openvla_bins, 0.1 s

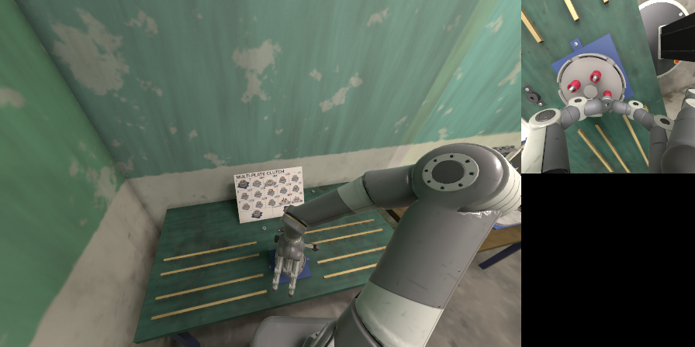R 116 369 766, 0 78 63, -28 60 -75, 13, tips 0 -21 159, 30 125 157, 0 16 161, -30 125 157. Base. Camera 864, 0 -78 -63

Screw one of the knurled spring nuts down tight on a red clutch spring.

128 128 128 128 159 153 0 128 131 128 128 127 129 128 128 128 128 127 129 128 128 128
